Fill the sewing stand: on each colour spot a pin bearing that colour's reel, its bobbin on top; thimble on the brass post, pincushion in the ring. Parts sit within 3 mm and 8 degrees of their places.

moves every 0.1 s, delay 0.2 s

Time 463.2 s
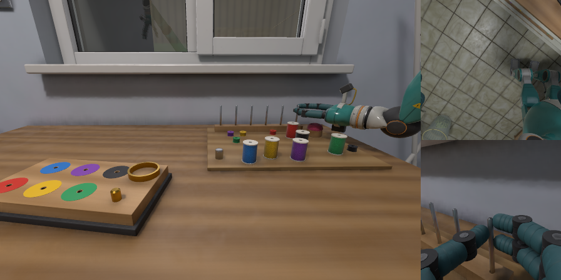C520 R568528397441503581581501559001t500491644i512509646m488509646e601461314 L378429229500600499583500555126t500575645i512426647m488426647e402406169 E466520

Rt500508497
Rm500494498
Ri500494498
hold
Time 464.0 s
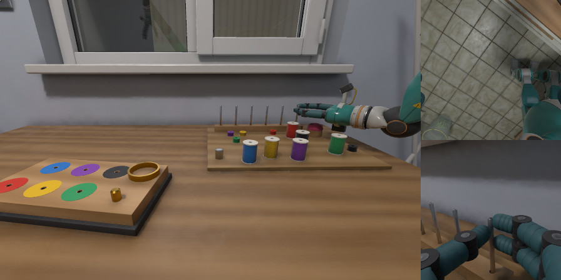C520 R568527397441503581581501559001t500491644i512509646m488509646e602460313 L378429229500600499583500555126t500575645i512426647m488426647e402406169 E466520

R488476493
R474480485
R462487477
R455492473500498501500
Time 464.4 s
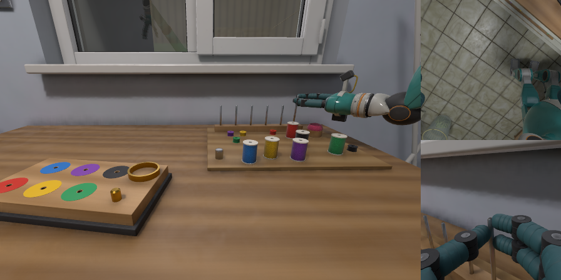C520 R563518394442503581581500558000t500491644i512509646m488509646e605452308 L378429229500600499583500555126t500575645i512426647m488426647e402406169 E466520

R454495472500496501500
R455498473
R454499473500497500500
R454500472
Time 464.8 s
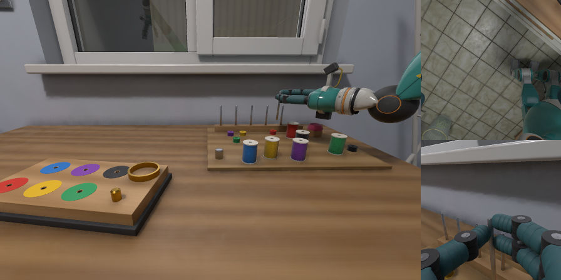C520 R543516382439503579579500561000t500491644i512509646m488509646e606450307 L378429229500600499583500555126t500575645i512426647m488426647e402406169 E466520

R454500472501498500500
R454501472501498500500
R455501473500497500500e484511517
R455501473
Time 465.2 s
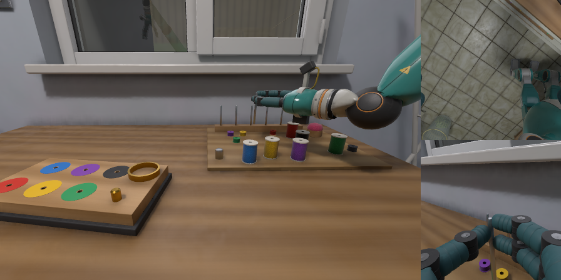C520 R523516370437503578578500563000t500491644i512509646m488509646e603454311 L378429229500600499583500555126t500575645i512426647m488426647e402406169 E466520

R454499473500498501500
R455501472500498501500
R455501472
R454501473500498500500
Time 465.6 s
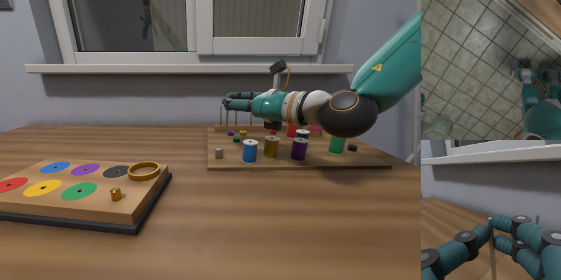C520 R503516358434503575575500566000t500491644i512509646m488509646e593461320 L378429229500600499583500555126t500575645i512426647m488426647e402406169 E466520

R454500473e460521522
R454500472500498500500
R455501473
R455501473500499501500
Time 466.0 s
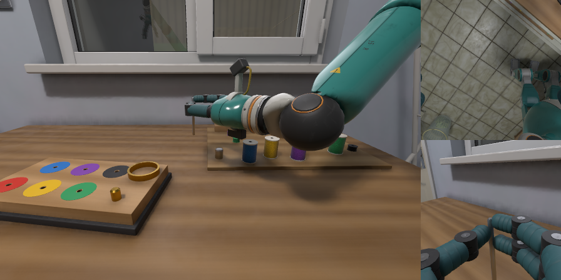C520 R482516346432503574574500568000t500491644i512509646m488509646e576471330 L378429229500600499583500555126t500575645i512426647m488426647e402406169 E466520

R454500472499498501500e448523509
R455500473e448520505
R454501473500498500500e448520501
R454502473500497500500e450519497
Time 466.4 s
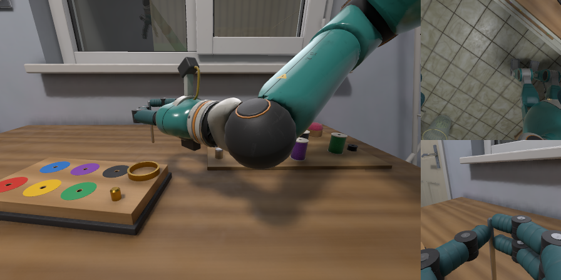C520 R462516334431503572572500569000t500491644i512509646m488509646e554481334 L378429229500600499583500555126t500575645i512426647m488426647e402406169 E466520

R454502475500497500500e452516494
R454503477500498500500e452514491
R454505480
R462506488
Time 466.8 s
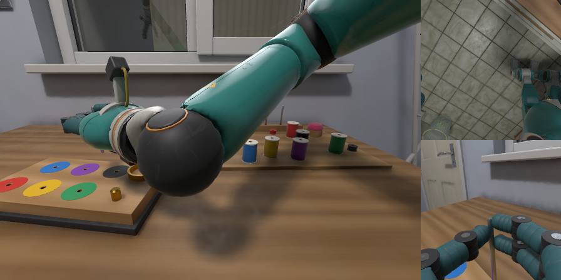C520 R442518323428503570570500572000t500491644i512509646m488509646e533489332 L378429229500600499583500555126t500575645i512426647m488426647e402406169 E466520

R473506495
R487505499
hold
hold
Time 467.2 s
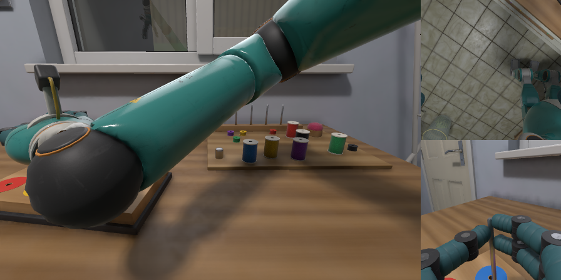C520 R430520319428503570570500572000t500491644i512509646m488509646e522492328 L378429229500600499583500555126t500575645i512426647m488426647e402406169 E466520

hold
hold
R495503504
R491505507499500499500
R492506506
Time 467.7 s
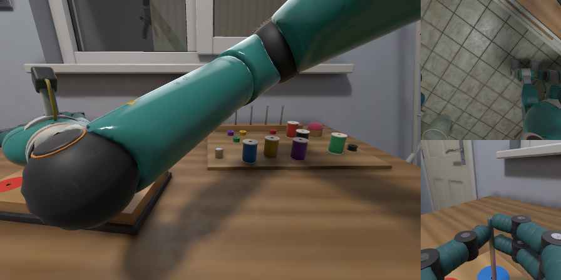C520 R430520320428503569569500572000t500491644i512509646m488509646e522492328 L378429229500600499583500555126t500575645i512426647m488426647e402406169 E466520

R495505504
R497505502
R498504502
R499504501
